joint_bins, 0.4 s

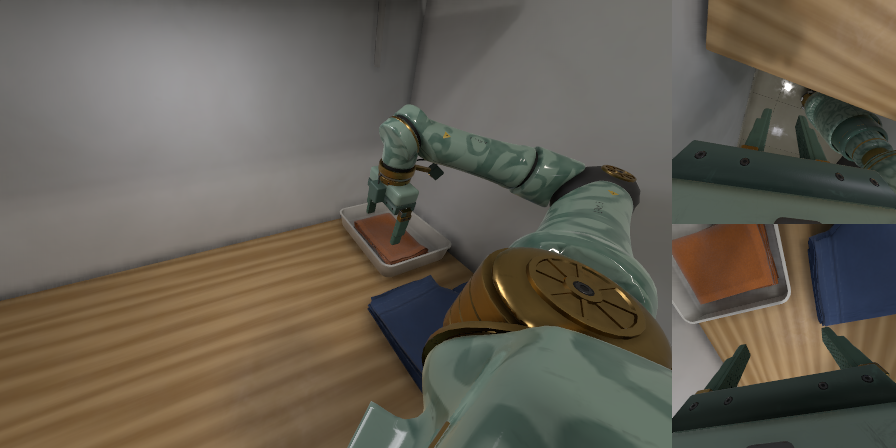R joints 107 107 -84 123 -130 118 -82, 327 -508 995, 12 -7 -99, -84 52 -14, 101. L joints 96 76 -84 121 126 -111 57, 413 352 939, 0 -1 -100, -41 -91 1, 35. Torso joints 267. Base. Head -54 35. Camera 147 -72 1318, 47 -66 -58, -81 -58 0

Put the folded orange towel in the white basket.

126 107 140 145 130 144 156 245 128 128 128 128 128 128 128 81 128 128 128 128 128 128
